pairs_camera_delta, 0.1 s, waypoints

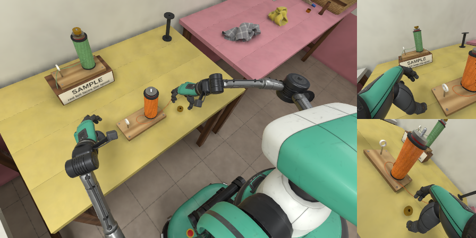R 16 -71 894, -14 51 85, -85 -50 16, 63, tips 15 8 124, 24 85 126, 6 85 125, -10 40 66, -21 39 59. L -276 38 714, 14 5 99, 61 79 -12, 67, tips 15 -5 124, 24 -87 125, 6 -87 126, -10 -40 66, -21 -39 60. Base. Camera 777, 13 -51 -85

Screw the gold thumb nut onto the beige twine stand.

R: position x=-5 y=+18 z=+33 rotation rx=+0.2 ry=-0.3 rz=+0.1 grip=-13 thumb thumb_x=+1 thumb_y=+7 thumb_z=+0 index index_x=+0 index_y=-5 index_z=+0 middle middle_x=+0 middle_y=-6 middle_z=+0 ring ring_x=+0 ring_y=+0 ring_z=+0 little little_x=+1 little_y=+0 little_z=+0 | L: position x=+0 y=-1 z=+1 rotation rx=-0.2 ry=+0.4 rz=-0.4 grip=-1 thumb thumb_x=+0 thumb_y=+0 thumb_z=+0 index index_x=+0 index_y=+0 index_z=+0 middle middle_x=+0 middle_y=+0 middle_z=+0 ring ring_x=+0 ring_y=+0 ring_z=-1 little little_x=+0 little_y=+0 little_z=+0 | base forward=+0 left=+0 turn_left=+0.0
